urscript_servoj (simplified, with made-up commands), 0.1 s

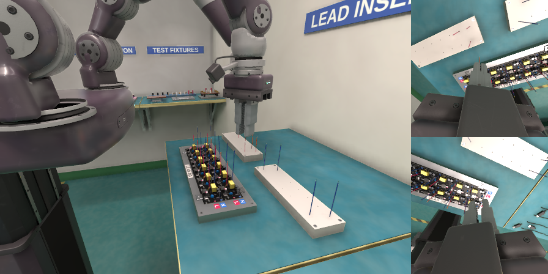R joints -12 14 31 100 0 34 -21, 412 -113 181, 0 0 -100, 54 -84 0, 12. L joints -17 30 26 84 -1 39 -14, 474 69 153, 1 1 -100, -53 -85 -1, 0. Torso joints 880. Base. Camera 228 -516 326, 20 92 -35, 97 -22 -2
right: servoj([-0.2094, 0.2477, 0.5414, 1.7503, 0.0029, 0.5970, -0.3603])
right: rq_move(222)
left: servoj([-0.2901, 0.5273, 0.4548, 1.4727, -0.0182, 0.6818, -0.2523])
left: rq_move(254)
set_torso([0.880])
set_base([0.000, 0.000, 0.0000])

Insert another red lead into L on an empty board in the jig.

right: servoj([-0.1190, 0.3179, 0.5213, 1.6747, -0.0018, 0.6252, -0.4462])
left: servoj([-0.4075, 0.4757, 0.4663, 1.5202, -0.0111, 0.6796, -0.1405])
left: rq_move(255)
set_base([0.000, 0.000, 0.0001])
